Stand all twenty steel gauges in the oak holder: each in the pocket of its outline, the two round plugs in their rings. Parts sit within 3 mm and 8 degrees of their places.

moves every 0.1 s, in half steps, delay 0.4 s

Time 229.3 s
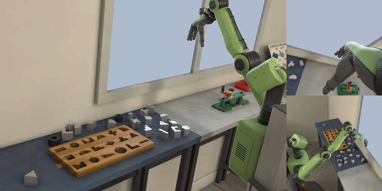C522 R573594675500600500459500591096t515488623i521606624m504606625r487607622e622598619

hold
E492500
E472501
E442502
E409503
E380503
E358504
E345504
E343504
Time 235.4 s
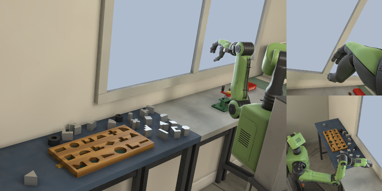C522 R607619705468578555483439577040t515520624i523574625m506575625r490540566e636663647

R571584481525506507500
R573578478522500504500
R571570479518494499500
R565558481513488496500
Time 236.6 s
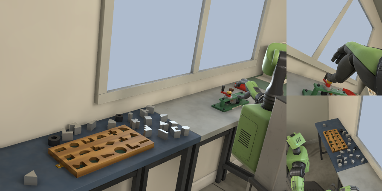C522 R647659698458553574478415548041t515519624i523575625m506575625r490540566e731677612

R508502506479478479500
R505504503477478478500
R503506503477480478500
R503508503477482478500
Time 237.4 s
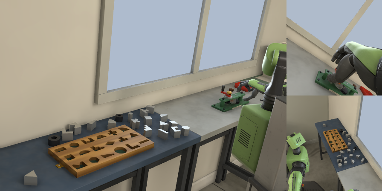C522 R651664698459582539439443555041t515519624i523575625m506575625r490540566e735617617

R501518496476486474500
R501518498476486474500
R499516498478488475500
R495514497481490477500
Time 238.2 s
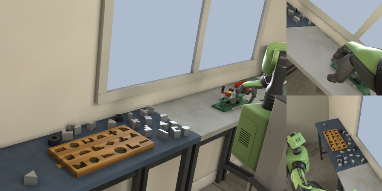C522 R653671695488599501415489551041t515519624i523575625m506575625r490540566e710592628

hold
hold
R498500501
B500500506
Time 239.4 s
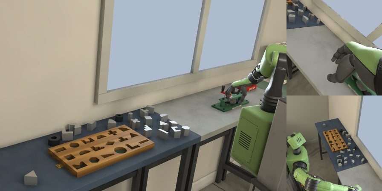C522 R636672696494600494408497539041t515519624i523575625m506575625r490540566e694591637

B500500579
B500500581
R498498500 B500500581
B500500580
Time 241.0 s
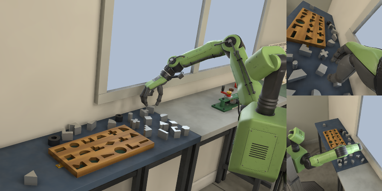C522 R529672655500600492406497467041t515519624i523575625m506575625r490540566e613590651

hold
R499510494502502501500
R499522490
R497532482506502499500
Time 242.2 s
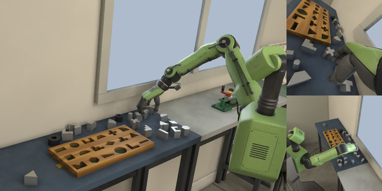C522 R527685649501600503405502467041t515519624i523575625m506575625r490540566e605591648

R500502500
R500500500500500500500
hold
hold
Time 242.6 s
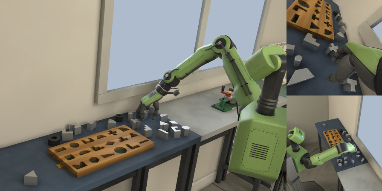C522 R527689649502600506405504468041t515519624i523575625m506575625r490540566e602592648

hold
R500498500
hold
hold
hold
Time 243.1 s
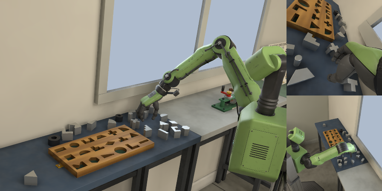C522 R527689649502600506405504468041t515519624i523575625m506575625r490540566e602592648

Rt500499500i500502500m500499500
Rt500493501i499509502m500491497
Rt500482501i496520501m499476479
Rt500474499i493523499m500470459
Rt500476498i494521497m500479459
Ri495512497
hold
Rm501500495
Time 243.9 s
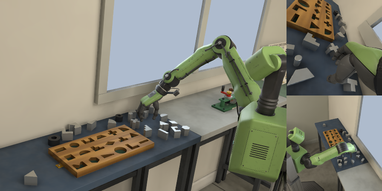C522 R527689649502600506405504468047t515512625i522585627m506564619r490540566e602592648

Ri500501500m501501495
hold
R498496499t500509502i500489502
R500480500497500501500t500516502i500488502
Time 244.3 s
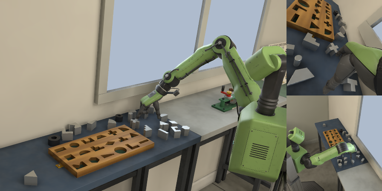C522 R527689649502600506405504468071t515488623i515605624m506543579r490540566e602592648

R499462502493498503500t500515501i500488501
R499448509494496506500t500511500i500496499
R495448518496494510500t500509499i500498498
R487470535509494515500t500511500i500495499
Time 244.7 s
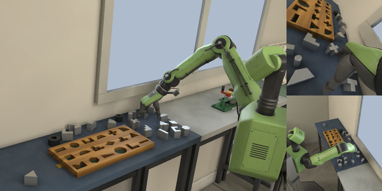C522 R527689649503600506405504468064t515492624i515599626m507544574r490540566e602591648

R483496546520496520500t500511500i500491500
R484504551525498523500t500504500i500489500
R488506552528498523500t500502500i500490500
R492504554531498522500t500502500i500496500
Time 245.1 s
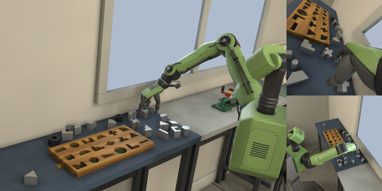C522 R526679652497600503407498465044t515508624i515590626m507544574r490540566e608591649

R494502553530500519500i500496500
R497500553530500517500t500503500
R500498548526500514500t501507499i501490498r500500499
R502498537521502511500t500501500i500499500r500500501
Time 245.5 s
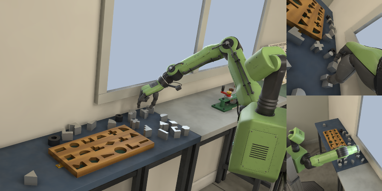C522 R522679664480596522408490461030t515515625i515577626m507544574r490540566e613595653

R503498525515502507500r500500501
R500500512508502503500r500500501
R501500503t500499500
hold
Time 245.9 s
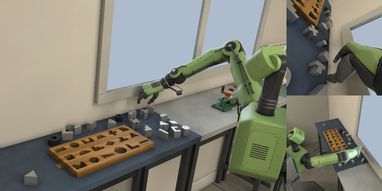C522 R522679675469586540410487459022t515520624i516571625m507544574r490540566e618599657

hold
hold
hold
B500500507
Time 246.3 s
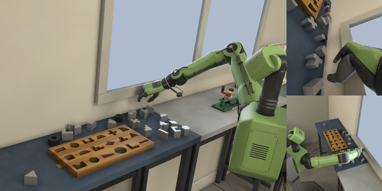C522 R522678678468583545410487459025t515518625i515574626m507544574r490540567e618600658

B500500521
R497500498 B500500535
B500500539
R497500498 B500500530
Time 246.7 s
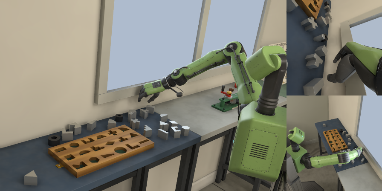C522 R522679678468583545410487459025t515518624i515574626m507544574r490540567e618600658

hold
R503500502
R503500503
hold
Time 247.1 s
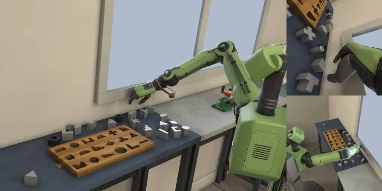C522 R509679666464584542414487451025t515518624i515574626m507544574r490540567e608599656

hold
hold
R501504498493504499500
R502512497487510497500
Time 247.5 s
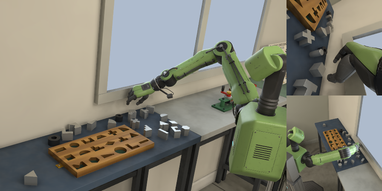C522 R508679665463583541414487450025t515518624i515574626m507544574r490540567e605599655

R501522496486518499500
R498528496488522498500
R498536496495514493500
R497538498503504490500
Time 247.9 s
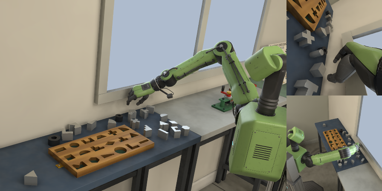C522 R508679665465585539413486452025t515518624i515574626m507544574r490540567e605600655

R498532499506500489500
R498522499503500492500
R498510499
hold
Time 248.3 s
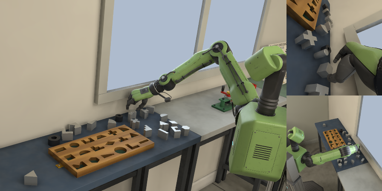C522 R508687664473588538408488463025t515518624i515574626m507544574r490540567e599600653

R500500500
hold
hold
hold
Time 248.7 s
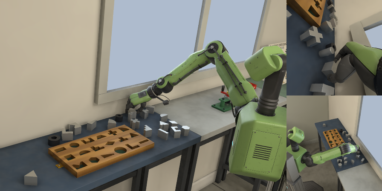C522 R508690664476589540407492463025t515518624i515574626m507544574r490540567e595600652

Rt500506500i500494500
hold
Ri500493500
Rt500499500i500493500
Rt500501500i500497499
Rt501508498i501492497m500500499r500500498
Rt502517496i502487496m500500497r500500497
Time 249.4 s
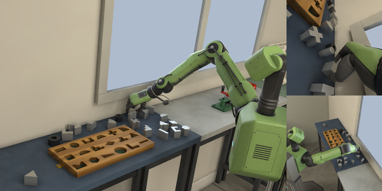C522 R508690664476589540407492463019t515523625i515570626m507544574r490540567e596600652

Rt502521495i503483495
Rm500500497r500500497
Ri502482495m500500497r500500497
Rt501518495m500500497
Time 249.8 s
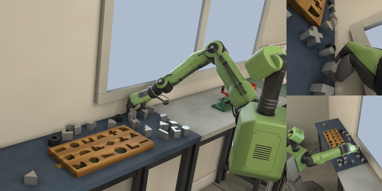C522 R508690664476589540407492463018t515522625i515567625m507544574r490540566e596600652

Rm500500497r500500497
hold
Ri503482494m500500497r500501497
hold
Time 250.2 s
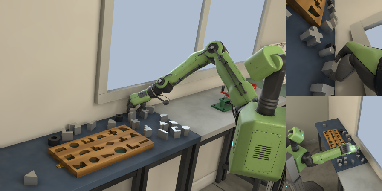C522 R508690664476589540407492463015t515525624i516567625m507544569r490540562e596600652

Rm500500497r500501498
hold
Rm500501498r500501498
hold
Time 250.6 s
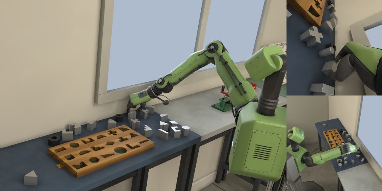C522 R508690664476589540407492463015t515525624i515566625m507544566r490541558e596600652

R500494500
R500482500e500482500
R500464500e500464500
R501448498e503454500
R502440497e509452502
R501442498e506452502
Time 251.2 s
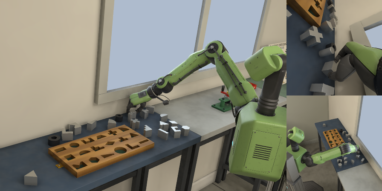C522 R508690664476589539408492463016t515525624i515566625m507545563r490542556e596599652

R501450498e500454500
R501462498e494456498
R501476498e491470498
hold
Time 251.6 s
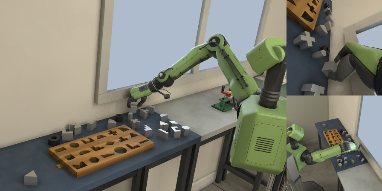C522 R508679664475589539408491463016t515525624i515566625m507545563r490542556e597588652

hold
hold
hold
hold
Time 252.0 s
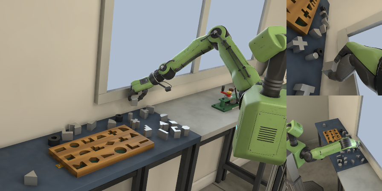C522 R508672664476589540407492463016t515525624i515566625m507545563r490542556e596582652

B500500503
B500500510
B500500521
R498498496 B500500533
B500500543
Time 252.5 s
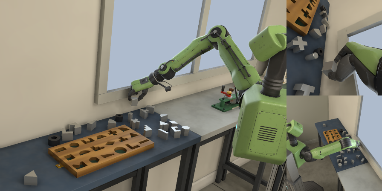C522 R508673664476589539407492463016t515525624i515566625m507545563r490542556e596582652

B500500551
R498498496 B500500559
B500500566
B500500572
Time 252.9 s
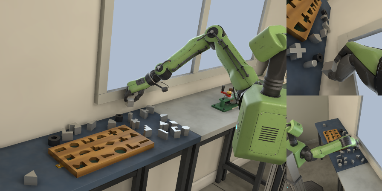C522 R500673655473589538410491457016t515525624i515566625m507545563r490542556e586582648

B500500576
B500500579
B500500581
B500500582
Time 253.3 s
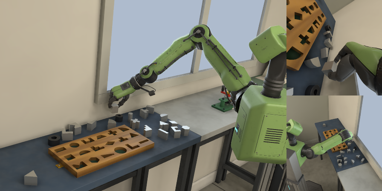C522 R481672628467589532420492441016t515525624i515566625m507545563r490542556e566582636

B500500581
B500500578
B500500573
B500500568
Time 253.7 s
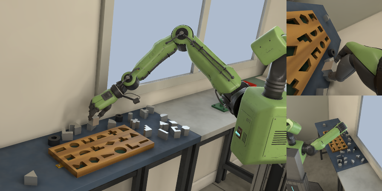C522 R464673589461589524436492424016t515525624i515566625m507545563r490542556e544582617

B500500561
B500500554
B500500544
B500500535
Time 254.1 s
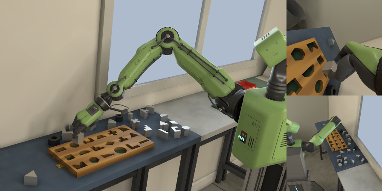C522 R457673549456589514454492411016t515525624i515566625m507545563r490542556e529582595

R500498502 B500500525
B500500514
R500498504
R500498502
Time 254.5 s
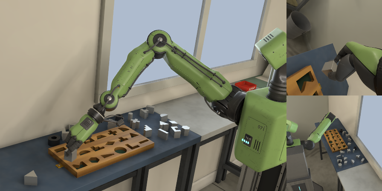C522 R457673524455589508467492406016t515525624i515566625m507545563r490542556e524582583

hold
hold
hold
R502494500
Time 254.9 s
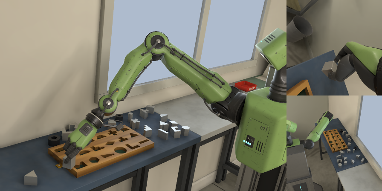C522 R458673516454589506472492404016t515525624i515566625m507545563r490542556e521582577

R502484500e500486502
R502468500e500468498
R502452500e500456500
R502444500e502452504
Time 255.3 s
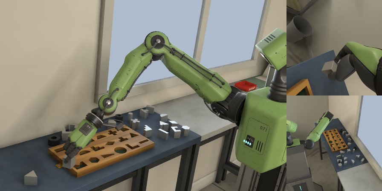C522 R458673516454589506472492404016t515525624i515566625m507545563r490542556e521582577

R502442500e502452504
R500446500e502452502
R502450500e500454500
R502456500e500456498
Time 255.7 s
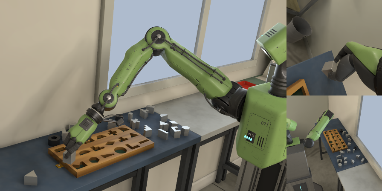C522 R458665516454589505472491404016t515525624i515566625m507545563r490542556e522574578

R502468500e498462494
hold
hold
hold
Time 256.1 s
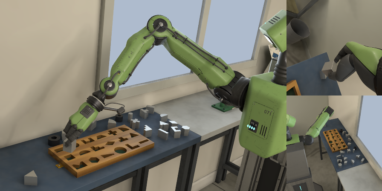C522 R458654516454589505472491404016t515525624i515566625m507545563r490542556e522564578

R500496498
hold
R500498502500502500500
R496510512498506502500
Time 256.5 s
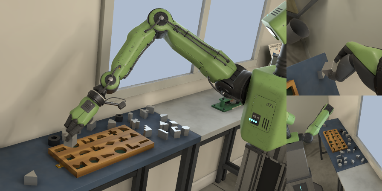C522 R458652516454589506472492404016t515525624i515566625m507545563r490542556e522562578

R492526528498512502500
R488542546496522504500
R486552564494528506500
R486558576494534506500
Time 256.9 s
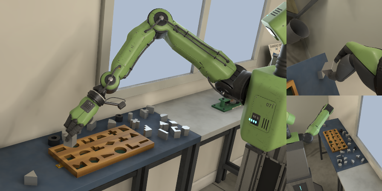C522 R458652517454589506471491405016t515525624i515566625m507545563r490542556e521562579

R488558582494536506500t500519495r500501500
R492552580496536506500
R494544572498532504500
R498532556498524504500
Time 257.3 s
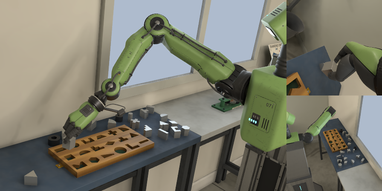C522 R455662528452587510456486411016t515525624i515566625m507545563r490542556e520572587

R498520538500516502500
R500510518500508500500
hold
hold
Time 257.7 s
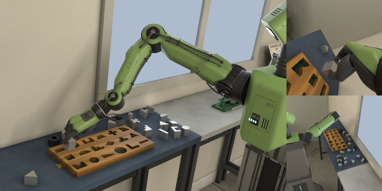C522 R453672545453586519436481425016t515525624i515566625m507545563r490543556e520581596

hold
R502508496502502496500
R502518494502504492500
R500528492504502490500e480490452
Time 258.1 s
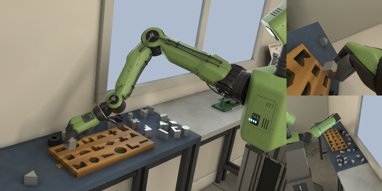C522 R453674549453586520433480429016t515525624i515566625m507545563r490543556e521583597

R500532492504500490500
R500530496504500492500
R498520498504500494500
R500518498504500496500
